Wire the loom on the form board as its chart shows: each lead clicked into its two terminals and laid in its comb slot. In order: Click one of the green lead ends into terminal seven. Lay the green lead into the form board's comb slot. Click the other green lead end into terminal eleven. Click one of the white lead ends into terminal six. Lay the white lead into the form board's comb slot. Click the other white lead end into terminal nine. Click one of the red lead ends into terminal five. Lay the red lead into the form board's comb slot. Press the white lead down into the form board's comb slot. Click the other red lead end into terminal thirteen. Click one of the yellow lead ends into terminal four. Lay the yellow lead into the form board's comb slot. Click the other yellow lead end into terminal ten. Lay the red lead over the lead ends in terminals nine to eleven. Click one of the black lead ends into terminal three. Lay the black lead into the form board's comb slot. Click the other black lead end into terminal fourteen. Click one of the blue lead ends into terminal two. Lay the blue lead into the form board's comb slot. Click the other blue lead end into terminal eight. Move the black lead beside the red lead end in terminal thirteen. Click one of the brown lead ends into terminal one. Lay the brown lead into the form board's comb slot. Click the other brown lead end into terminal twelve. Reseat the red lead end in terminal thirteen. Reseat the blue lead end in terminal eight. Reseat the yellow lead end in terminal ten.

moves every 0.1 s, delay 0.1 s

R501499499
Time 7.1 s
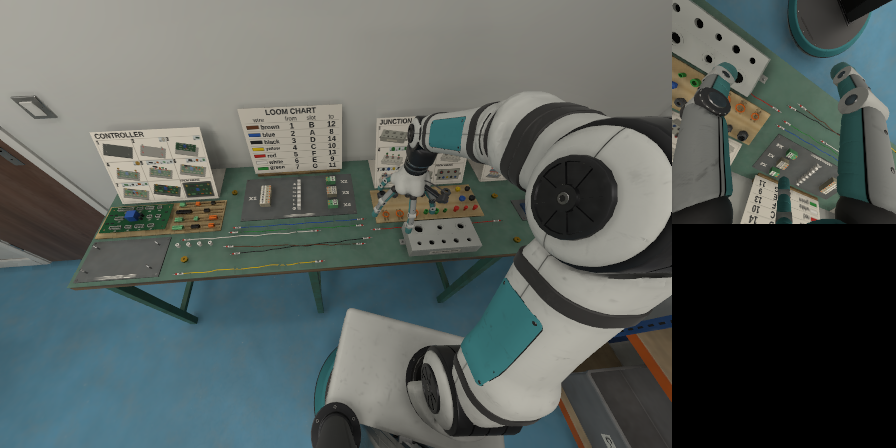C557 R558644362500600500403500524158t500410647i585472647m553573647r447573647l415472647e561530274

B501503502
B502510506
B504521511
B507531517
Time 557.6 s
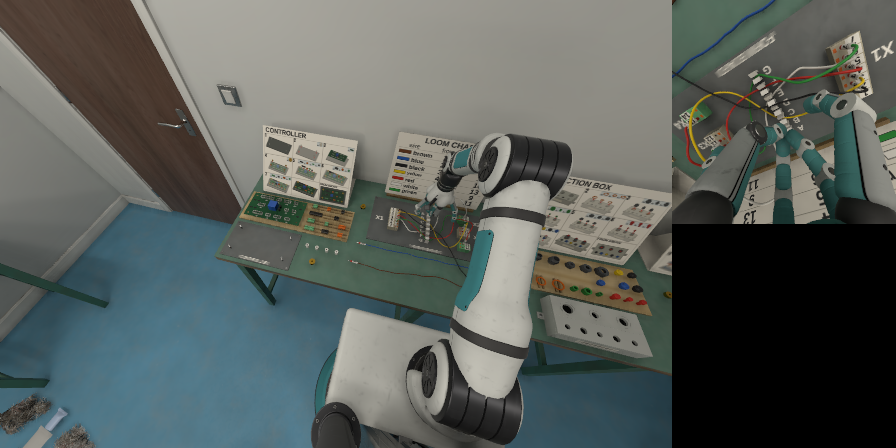C557 R604696394500600500511500599002t500492647i547485647m507506647r493508647l416473647e583567319

hold
Rt500498500i504499500m499502500r500501500l498499500
Rt500496500i506498500m501504501r499503501l492498497
Rt500496500l492498496
Rt500496499m501504500r499503500l494498497
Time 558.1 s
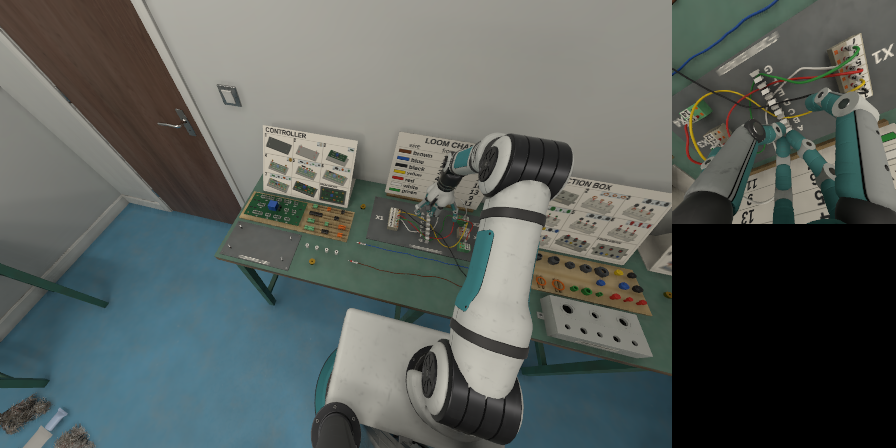C557 R604696394500600500511500599009t500488646i552483647m508509648r492510648l409471644e583567319

Rt500496499m501503500r498503500l494498497
Rt500495500m502503500r498503500
Rt500495501m502503500r498503500
Rt500497501m502503500r498503500
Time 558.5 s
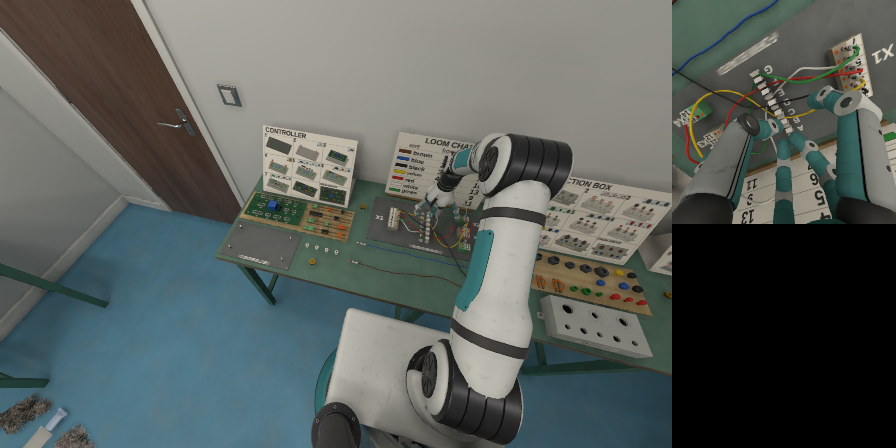C557 R604696394500600500511500599016t500483646i552483646m509512647r490513648l405469642e583567319

Rm502503500r498503500
hold
Rm501501499r500501499
Rr501500499
hold
R499500499500502500500
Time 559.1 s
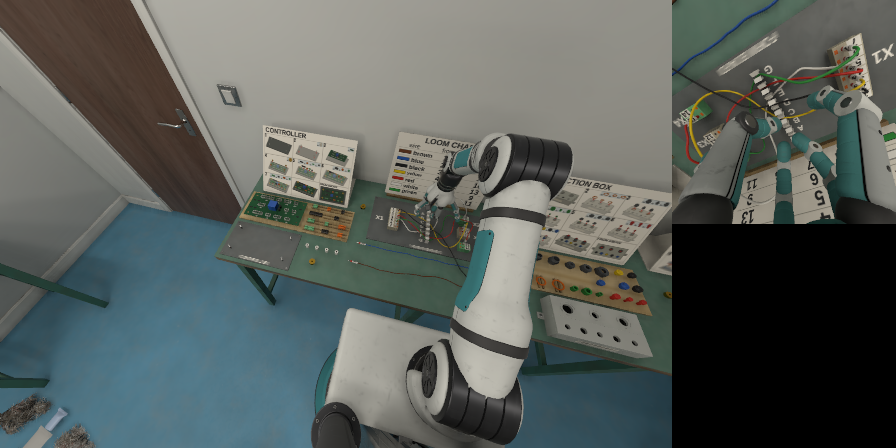C557 R604696394500600500511500599021t500482647i552483646m511515646r489515647l405469642e583567319

R494505496500511500500
R489511494500519500500
R491517494501516500500
R496521496
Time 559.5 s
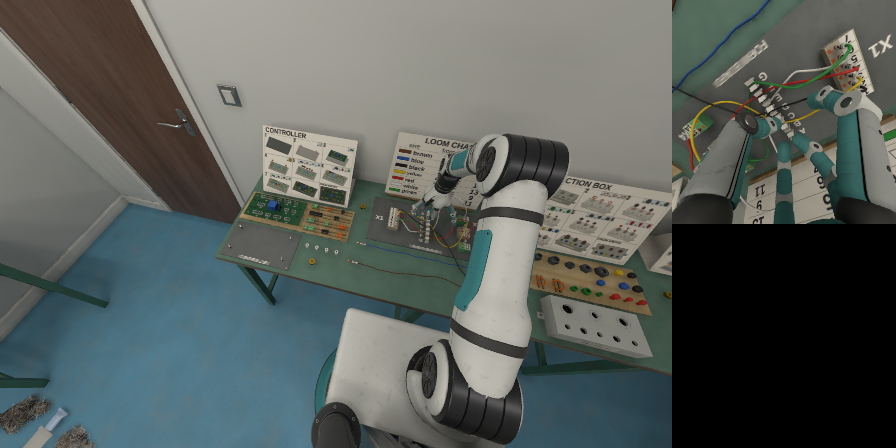C557 R601699393500600500528500596021t500482647i552483646m511515646r489515647l405469642e581568320

R500523498500502501500
R500523499
R501519499
R500514499
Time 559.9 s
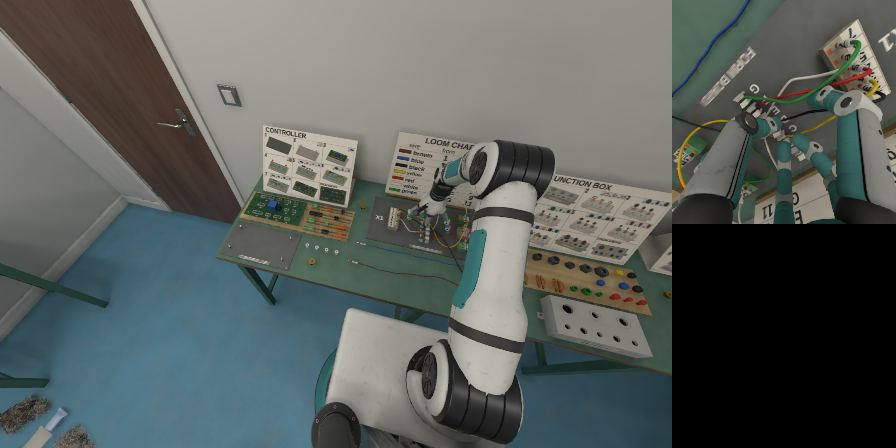C557 R600709392499600499532501595021t500482647i552483646m511515646r489515647l405469642e582574323

R501511499
R501509499
R501510498
R500509498
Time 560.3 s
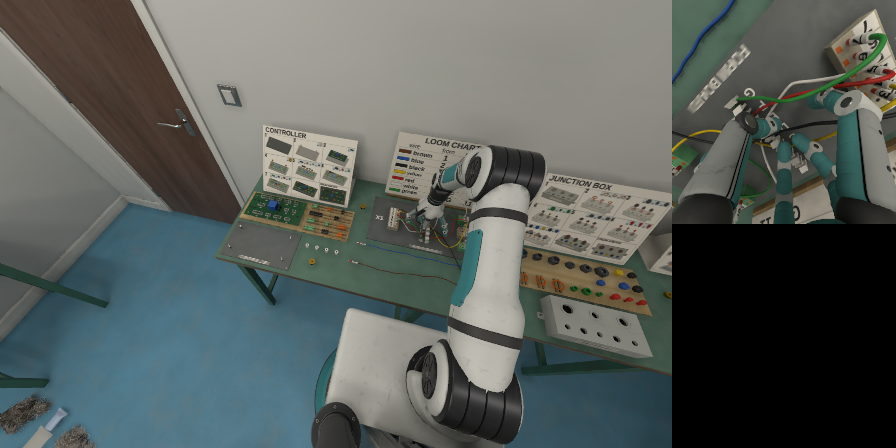C557 R600714392499600500532500595021t500482647i553483646m511515646r489515647l405469642e583578325

R500505499
hold
hold
hold
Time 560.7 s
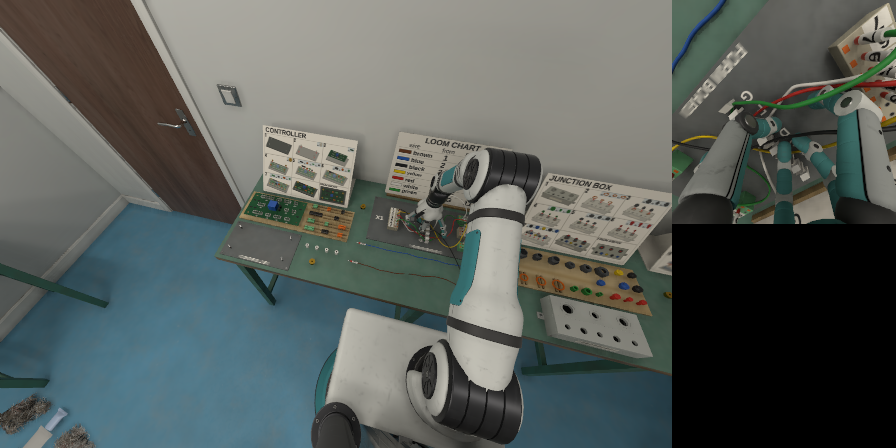C557 R600716392499600500532500595021t500482647i553483646m511515646r489515647l405469642e583579325

R500495498500502500500
R500492497500503500500
hold
R501497498500501500500
hold
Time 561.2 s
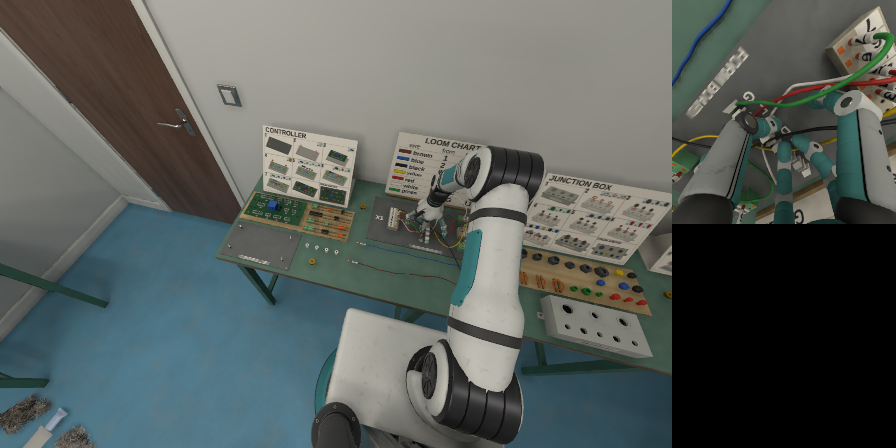C557 R600715392500600500534500594021t500482647i553483646m511515646r489515647l405469642e583577324

hold
R500499499t500505500m498497500
hold
Rt500505500m498497500
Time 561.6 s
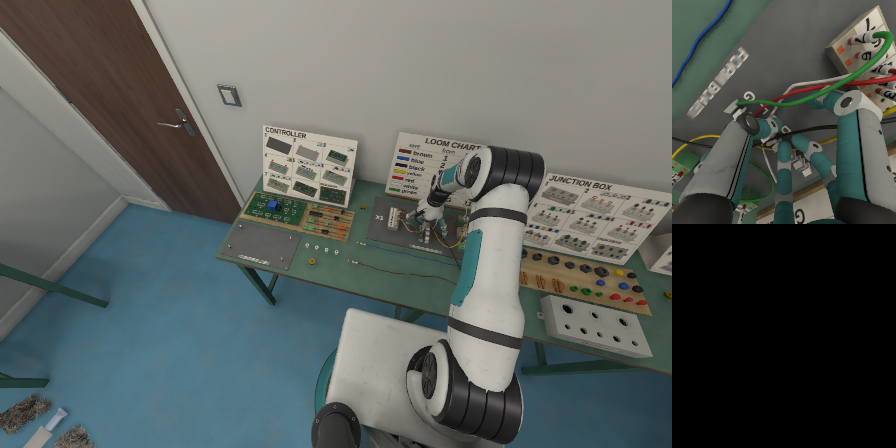C557 R600714392500600500535501594016t500486647i553483646m509513646r489515647l405469642e583577324

Rt500505500m498497500
Rt500505500m498497500
Rt500504500m498497500
Rm498497500
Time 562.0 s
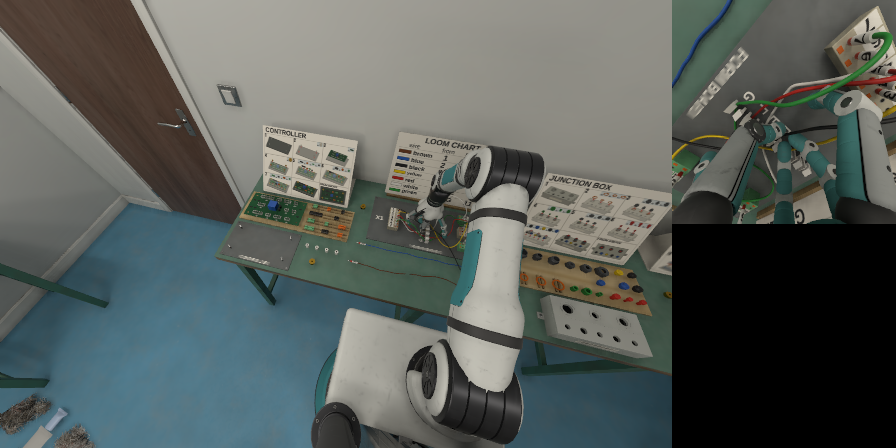C557 R600714392500600500535501594011t500491647i553483646m508510647r489515647l405469642e583577324

Rm498497500
Rm498497500
hold
hold
R501495499
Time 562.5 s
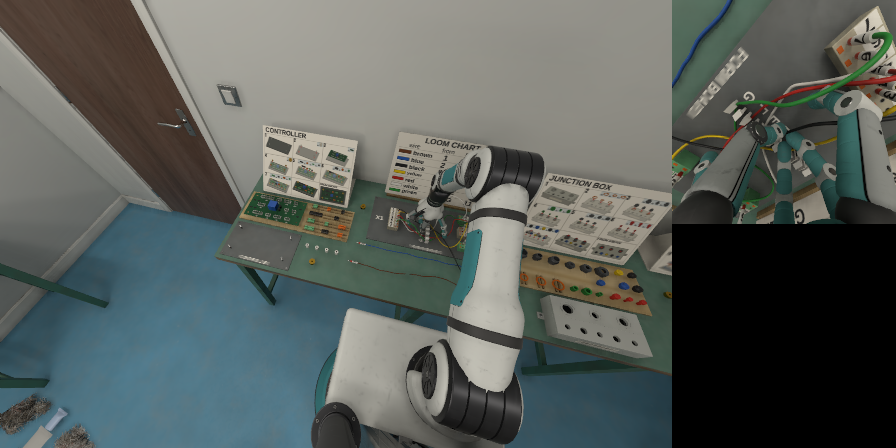C557 R600714392500600500535501594009t500491647i553483646m506508647r489515647l405469642e583577324

R501491499
R501489499
R501490499
R502491502
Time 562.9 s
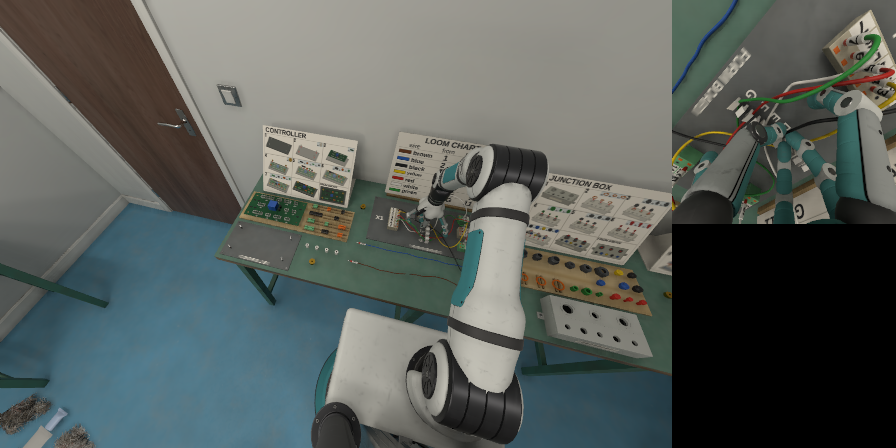C557 R600711392500600500535500594009t500491647i553483646m506507647r489515647l405469642e583575323

R503494504
R503497506
R503500506
R502502505
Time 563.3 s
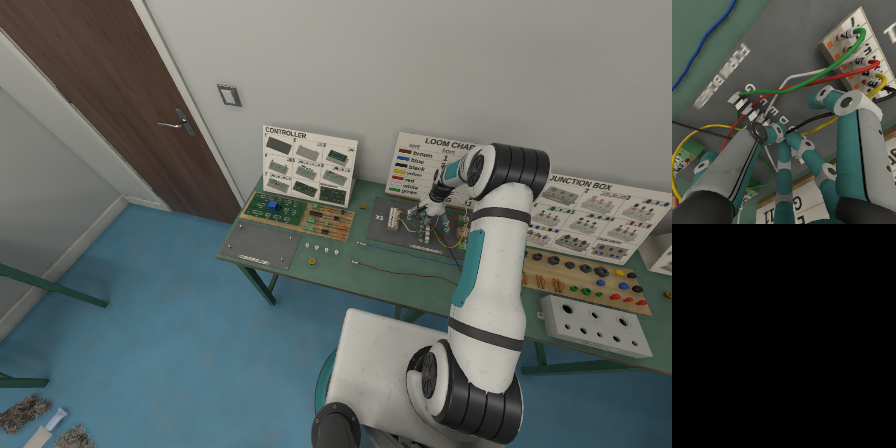C557 R601710394500600500535501594009t500491647i553483646m506507647r489515647l405469642e583576324

R501504502
hold
R501501499
R501499499
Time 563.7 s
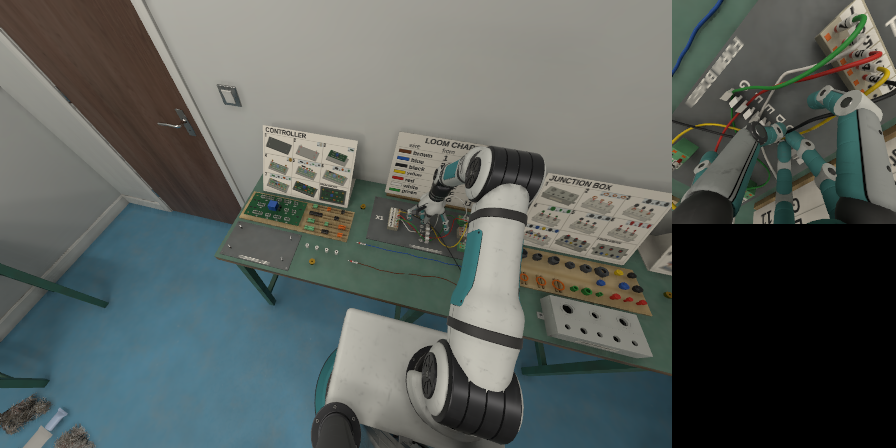C557 R602711395500600500535501594009t500491647i553483646m506507647r489515647l405469642e583577324

hold
hold
hold
hold
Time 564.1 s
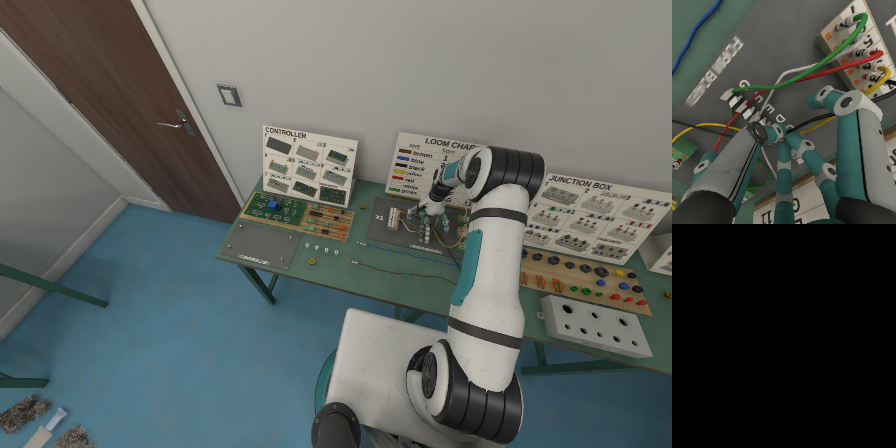C557 R602711395500600500535501594009t500491647i553483646m506507647r489515647l405469642e583577324

hold
hold
hold
hold
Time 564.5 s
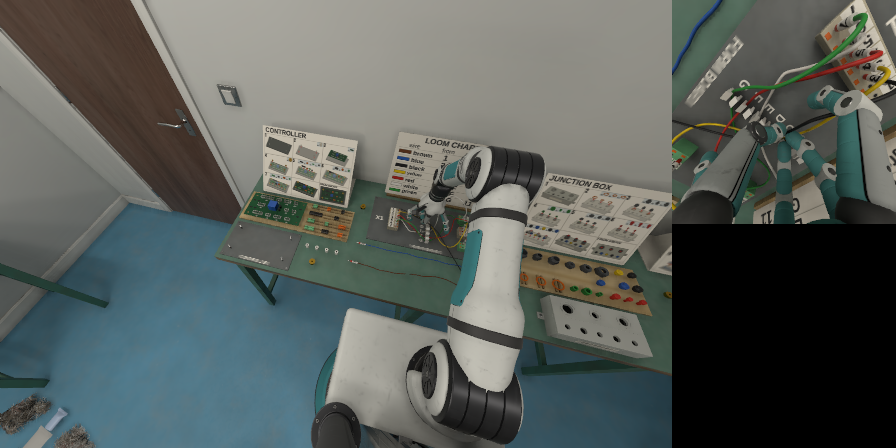C557 R602711395500600500535501594009t500491647i553483646m506507647r489515647l405469642e583577324

hold
hold
hold
hold
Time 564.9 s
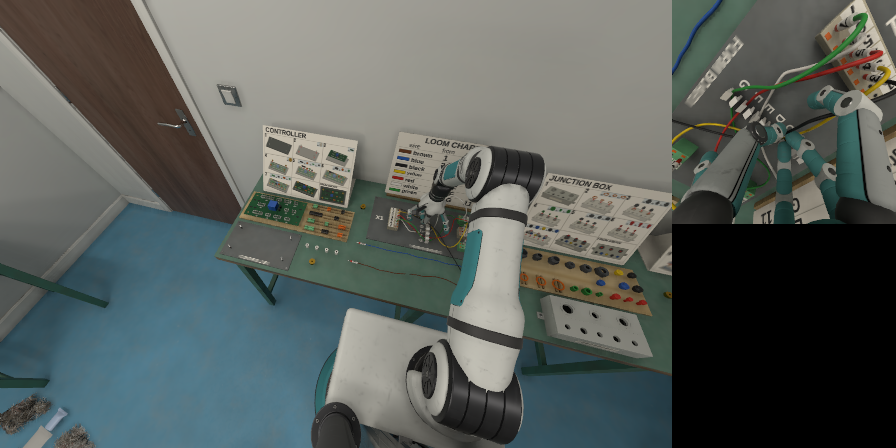C557 R602711395500600500535501594009t500491647i553483646m506507647r489515647l405469642e583577324

hold
R501502500
R501505500
R500506500
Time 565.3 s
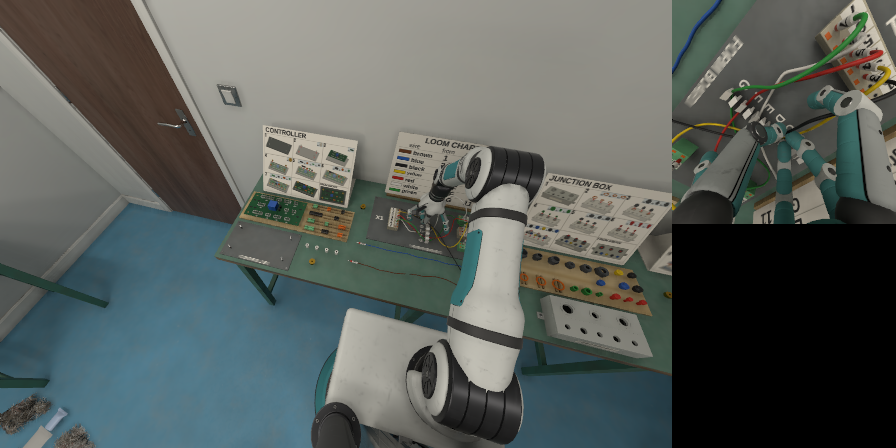C557 R602712395500600500535501594009t500491647i553483646m506507647r489515647l405469642e583578325

R500506499
R500507498
R500507498
R500506498
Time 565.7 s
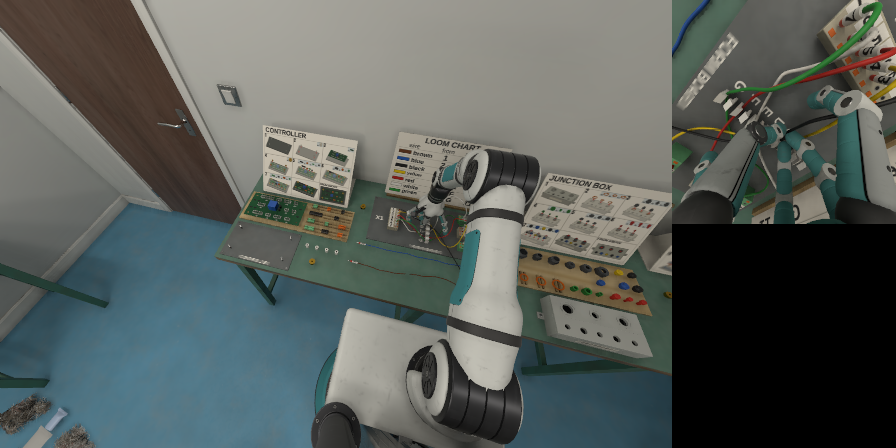C557 R602715395500600499535501594009t500491647i553483646m506507647r489515647l405469642e583581326

R500505498
R500505498
R500505497
R500505497m498499499
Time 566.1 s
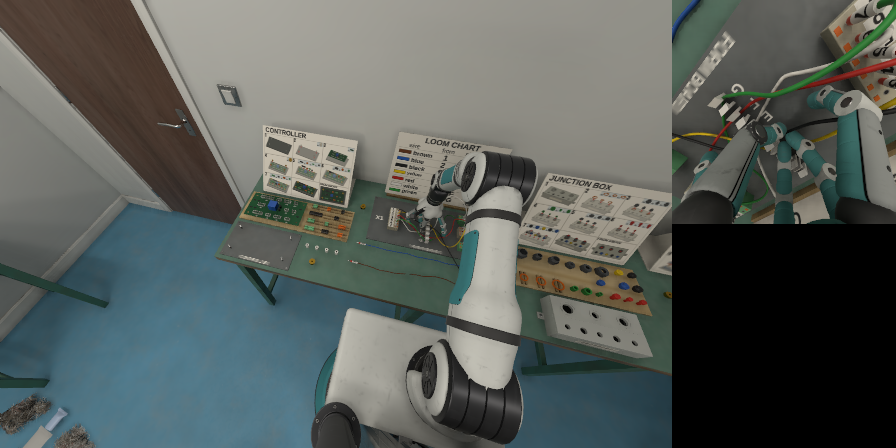C557 R601718395500600500535501594009t500491647i553483646m506508647r490515647l405469642e583582326

R500505497r499499499
Rr496498499
R500502498r494498500
Rr493500502
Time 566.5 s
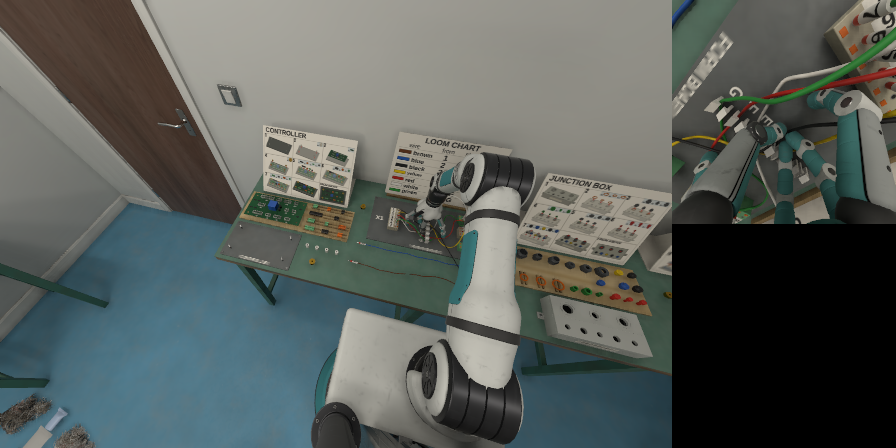C557 R601719395500600500535500594007t500491647i553483646m506508647r492514645l405469642e583583327

R501501498500500500500r494499502
Rr494499502
hold
R498501498r493501502
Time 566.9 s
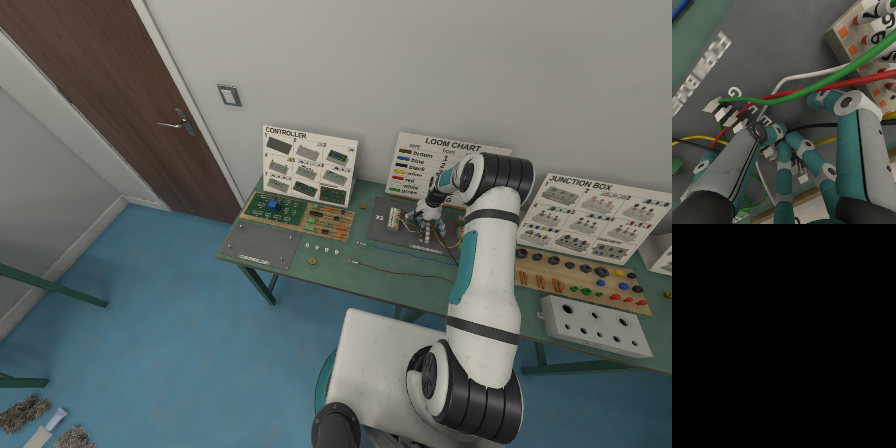C557 R601719395500600500534500594007t500491647i553483646m506508647r491513646l404469642e583582327

R494502499
R492502499r493503502
R493501500r496504502
R496500500m499498499r501505502
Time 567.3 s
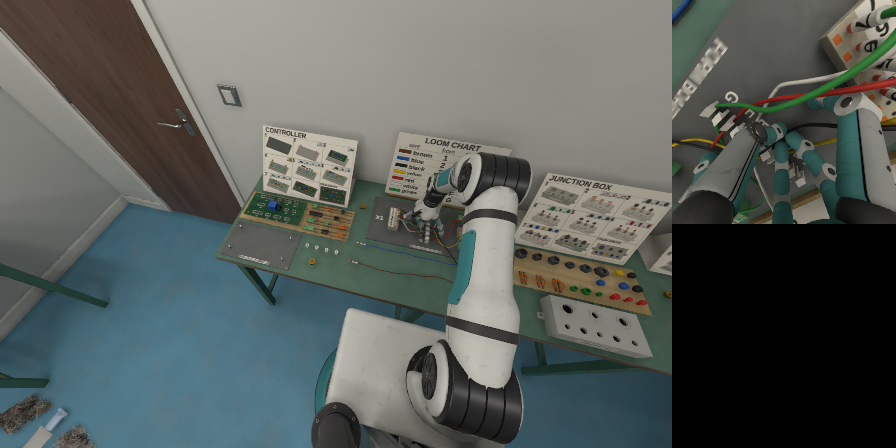C557 R599720395500600500535500594010t500491647i553483646m505508647r485514647l404469642e582583327

Rm499497499r505503501
R499500499m499498499r507501500
Rr507500499
Rr507499498
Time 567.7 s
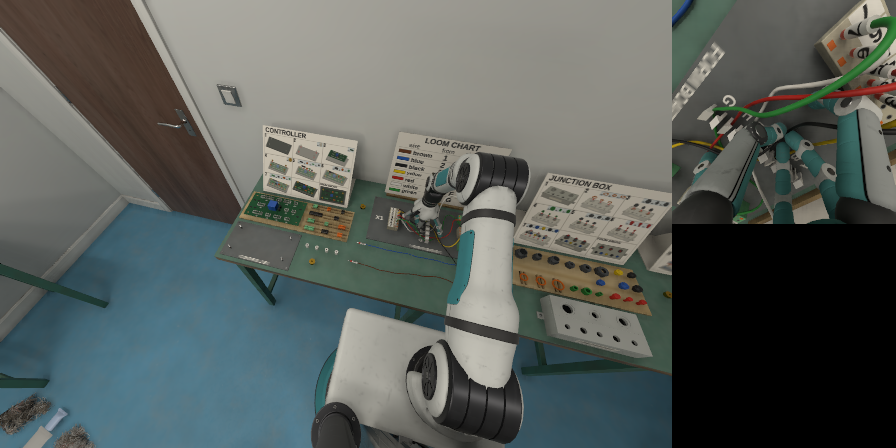C557 R598720395500600500535500594008t500491647i553483646m505507647r489516647l404469641e581583327

Rt500499500m501501500r505498498
Rt500495500m502503500r499499499
Rr497499500
Rt500495500r496500500
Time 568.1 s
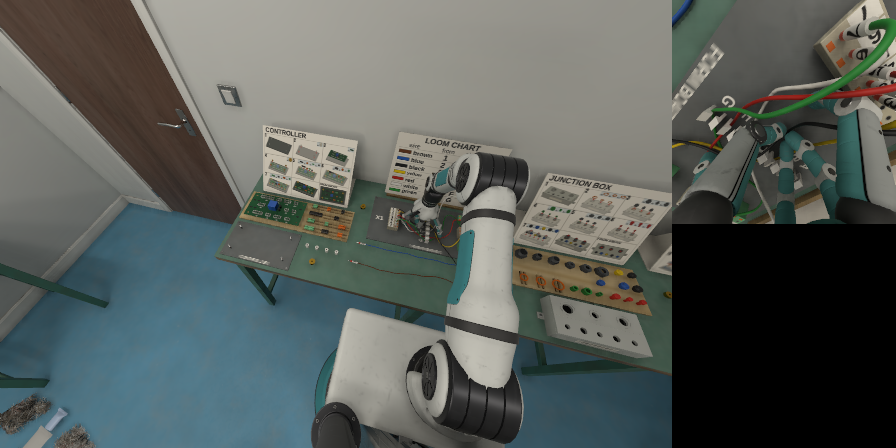C557 R598720395500600500535500594009t500489647i553483646m506508647r492515646l404469641e581583327

Rt500495500m502503500l501500500
Rt500495500
Rt500495500m502503500
Rt500494500i500499501m503503501
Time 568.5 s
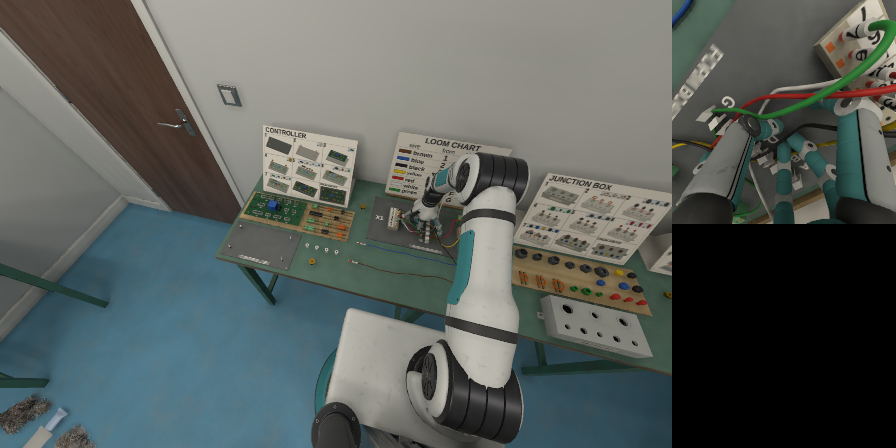C557 R598720395500600500535500594016t500483646i552483646m507511646r489515646l404469641e581583327

Rt500496500
Rt500498501
hold
Ri500499500
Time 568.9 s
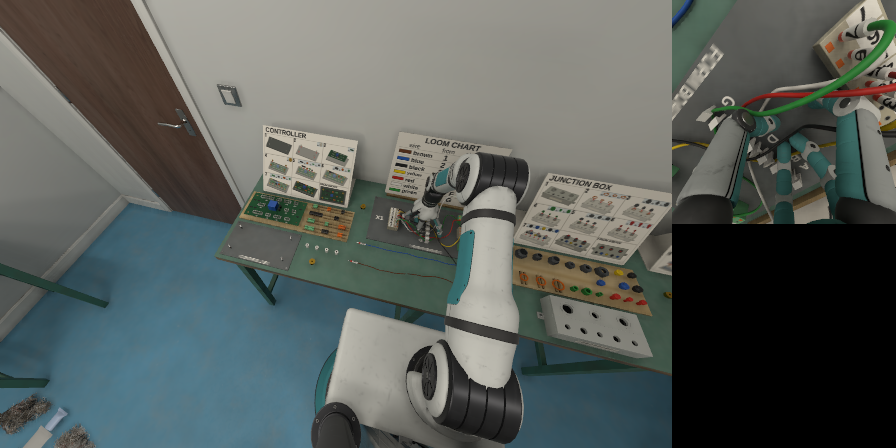C557 R598720395500600500535500594021t500479647i552483647m509513647r489515646l404469641e582583327

Rt500501500i501499499
Rt500502499
R501497500
R501493501500499500500i500501500
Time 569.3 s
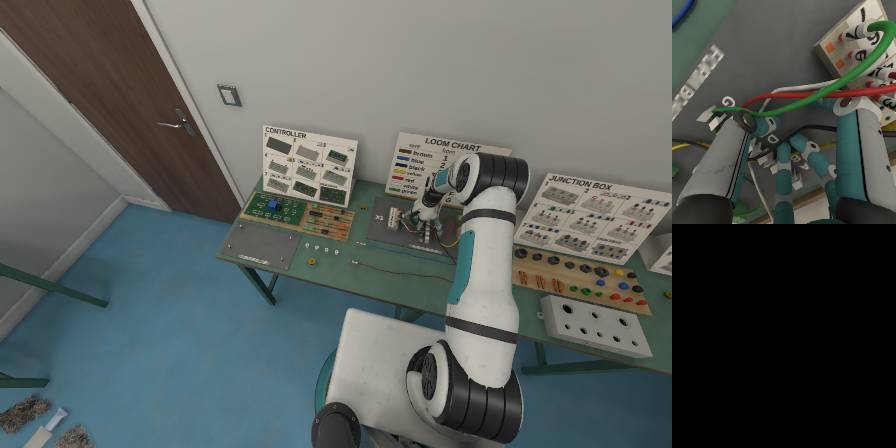C557 R598720395500600500535500594020t500480647i553482646m509513647r489515646l404469641e582583327

R501490500501498500500t500499500m502501500
R502489499501498500500
R504489498500498500500
R505489497500498500500m501501500
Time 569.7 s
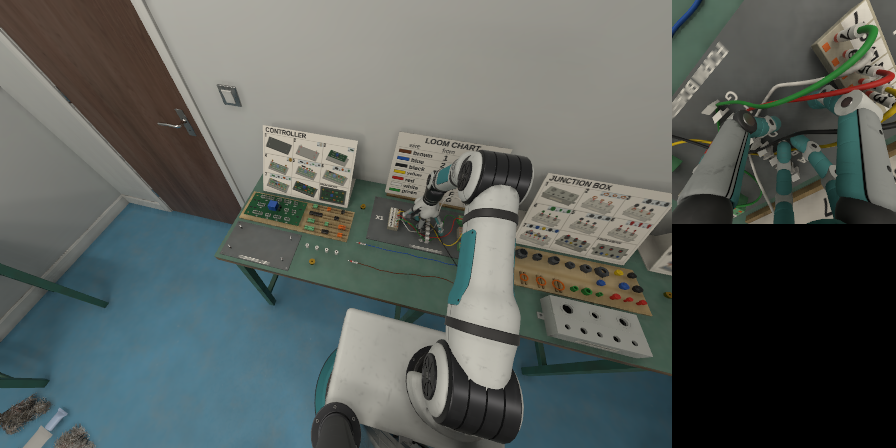C557 R598716396500600500532500595021t500480647i553483646m510514647r489515646l405469641e582580326

R506490497500498500500
R507493496
R506496496
hold
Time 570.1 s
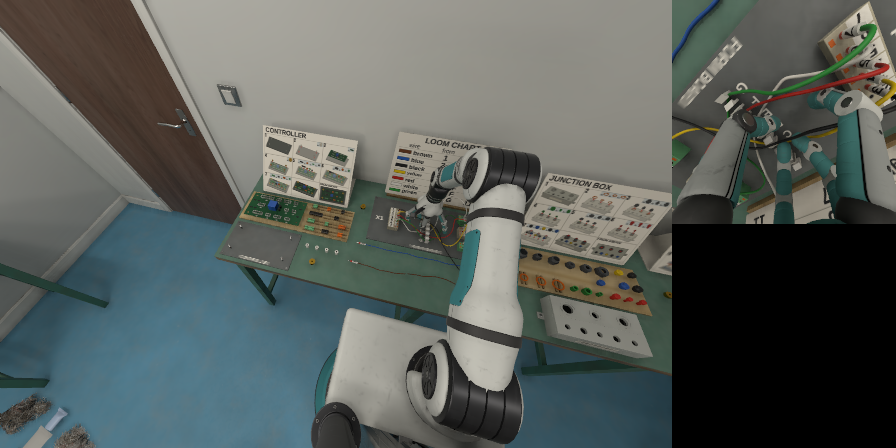C557 R601713395500600500530500595022t500479647i553483646m511515647r489515646l405469641e583578325

hold
hold
hold
hold
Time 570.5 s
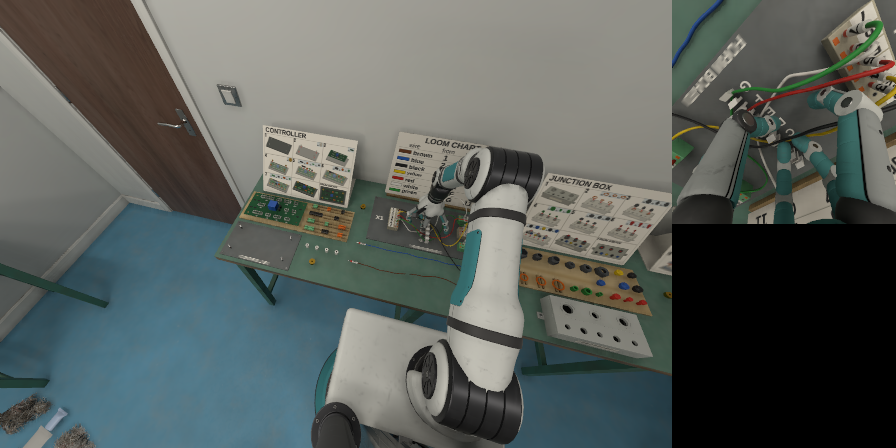C557 R601713394500600500530500595022t500479647i553483646m511515647r489515646l405469641e583578325

hold
hold
hold
R500493499
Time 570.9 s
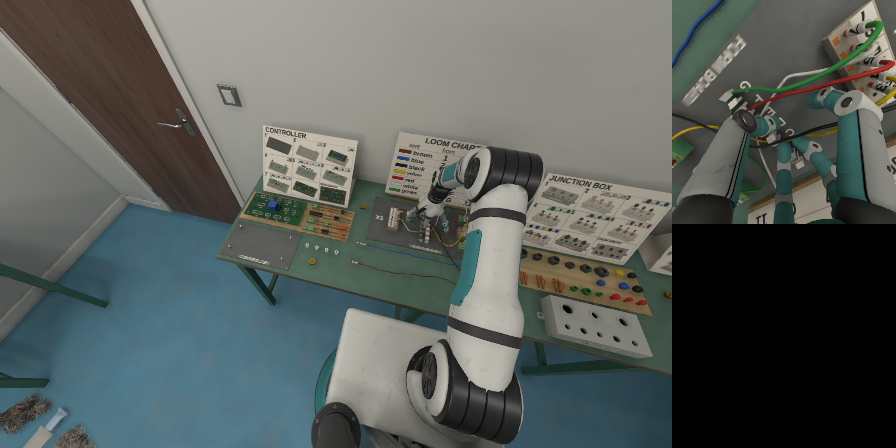C557 R601713394500600500530500595022t500479647i553483646m511515647r489515646l405469641e583578325

R501486499
R501483499
R501483499
R501479500
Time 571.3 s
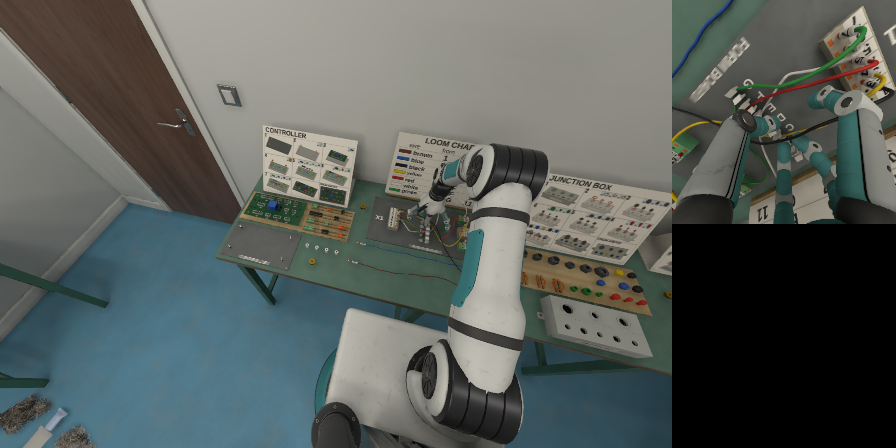C557 R601708394500600500530500595022t500479647i553483646m511515647r489515646l405469641e582574323

R502476499500499500500
R503474498
R506476496500498500500
R511482493500495500500
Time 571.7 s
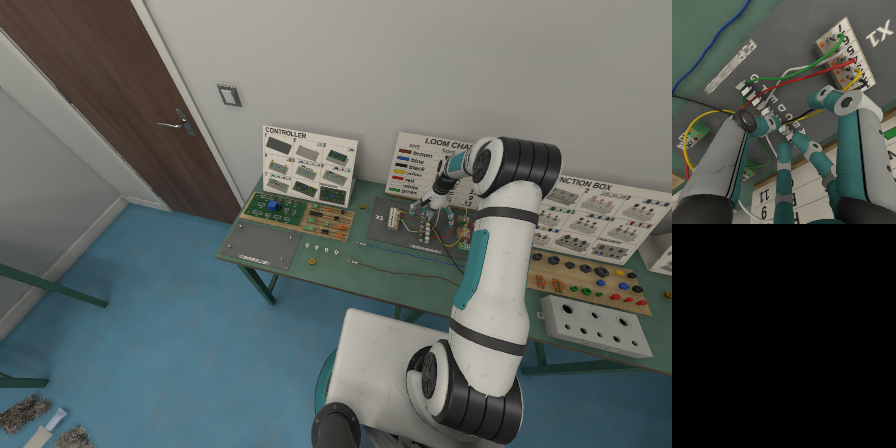C557 R603696394500600500528500596022t500479647i553483646m511515647r489515646l405469641e582567319

R515489491500493501500
R511495493500494501500
hold
hold
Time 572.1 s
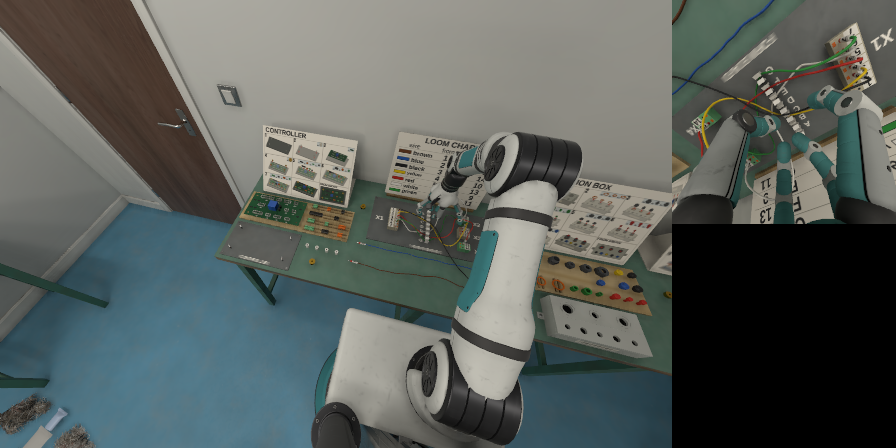C557 R606694392499600500521500598022t500479647i553483646m511515647r489515646l405469641e584565317

hold
Rt500505501i494502500m498497500r502497500l498499499
hold
Rt500505500m498497500
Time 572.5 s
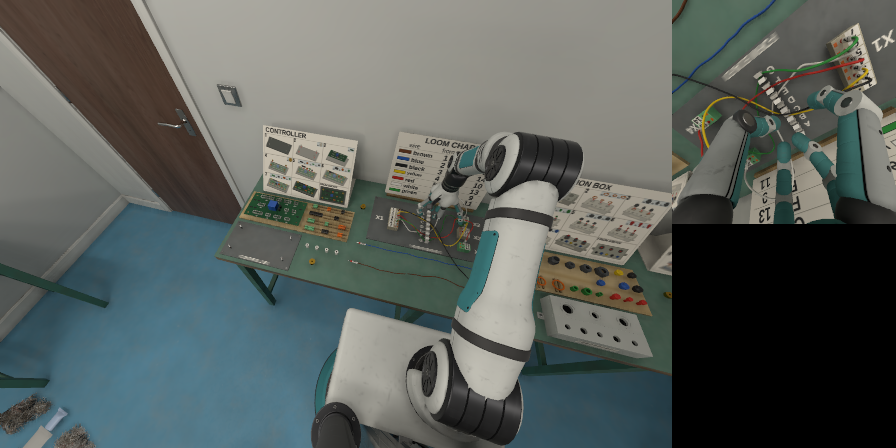C557 R607694392499600500521500598017t500483648i549484646m510513647r490513646l403469641e584565317

Rt500505500m498497500r502497500
Rt500505500i499500500m498497500r502497500
Rt500505500m498497500r502497500
Rt500505499m498497500r502497500
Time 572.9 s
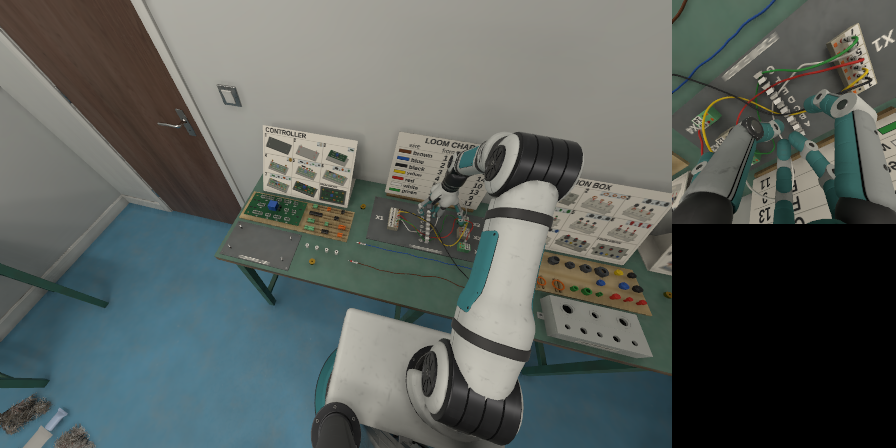C557 R607694392499600500521500598008t500489648i547485646m508510647r492510646l403468640e584565317

Rt500503499m498497500r502497500
Rm497497499
Rr503498500
Rm498499499
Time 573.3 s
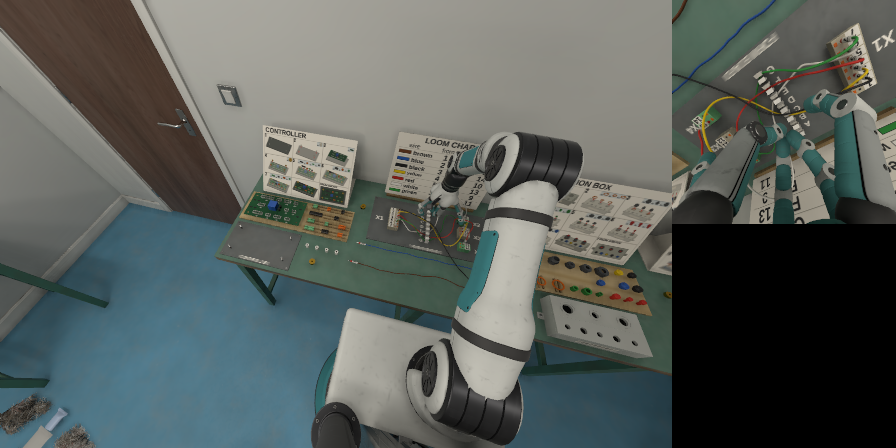C557 R607694392499600500521500598003t500492647i547485646m507507647r493508647l403468640e584565317

hold
R500499499500503500500r502499499
R499500500500516500500
R499501501500529499500
R498501502500536499500
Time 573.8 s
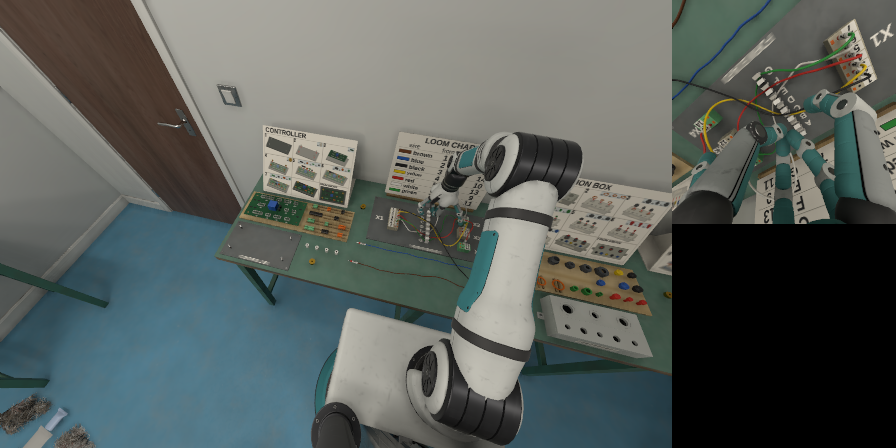C557 R606694392500600500536500593002t500492646i547485646m507507647r493507647l403468640e583566318

R498501502500537500500
R498501502500537500500
R499501502500535500500
R499501501500522500500
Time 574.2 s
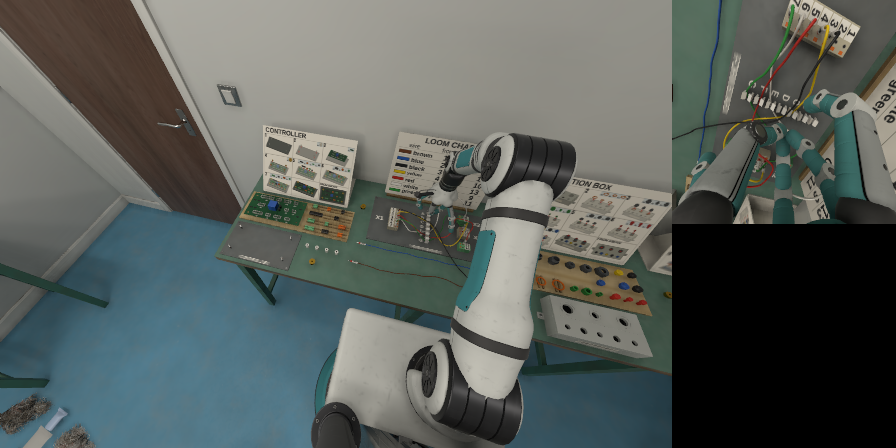C557 R605695394501600500580500560002t500492646i547485646m507507647r493507647l403468640e583567319

R500500499500508500500
hold
hold
R499499501500482500500
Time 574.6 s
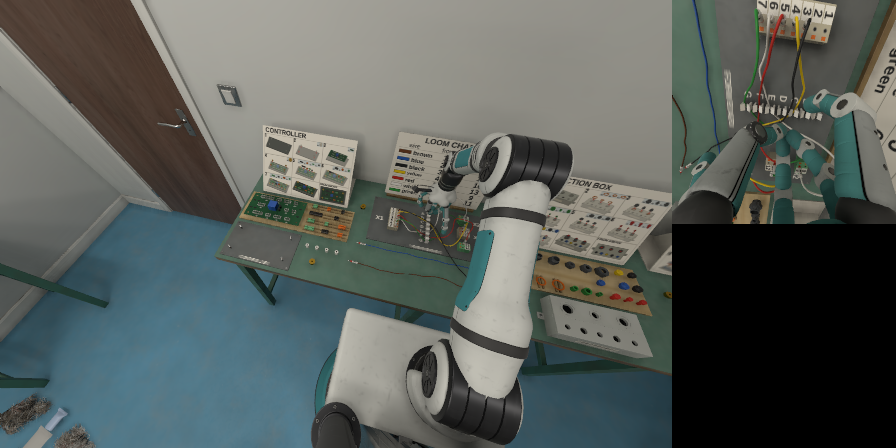C557 R605695394501600499587500549002t500492646i547485646m507507647r493507647l403468640e583567319

R497500503500465500500
R496501504500458501500
R496500504501458501500
R496500504501458500500
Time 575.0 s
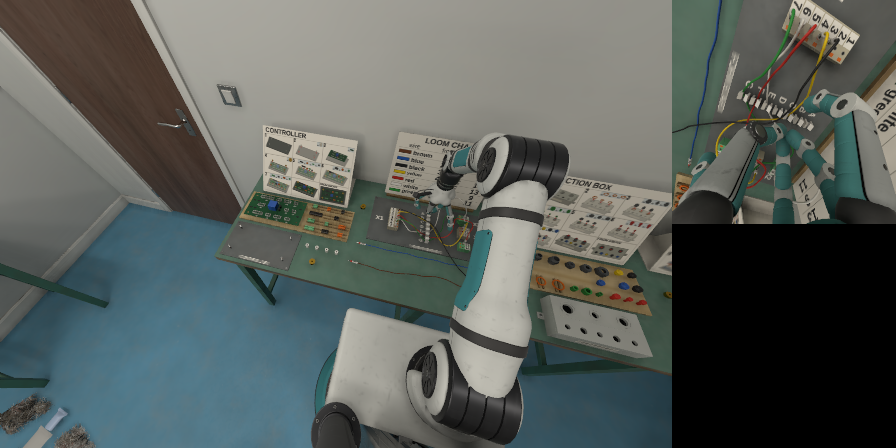C557 R604696396500600500553500584002t500492646i547485646m507507647r493507647l403468640e582568320

R497501504500461500500
R498507503500471500500
R499514501500483500500
R499520500500493500500
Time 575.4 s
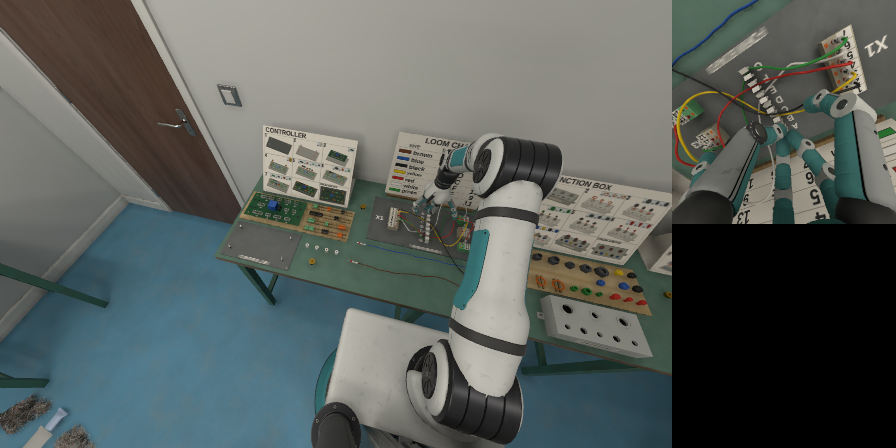C557 R602698398500600500507500600002t500492646i547485646m507507647r493507647l403468640e582571321

R500521500
R500519499
R500515499
R501511499
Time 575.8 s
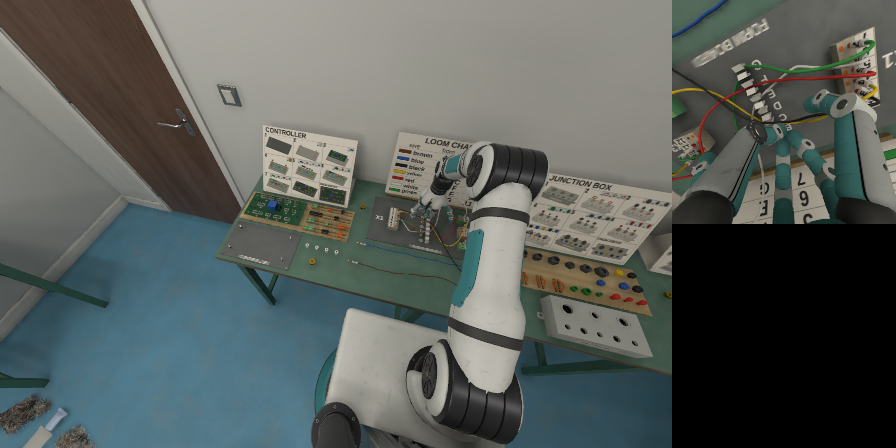C557 R602707398500600500503500600002t500492646i547485646m507507647r493507647l403468640e583577324

R501509499
R501507499
R500507499
hold
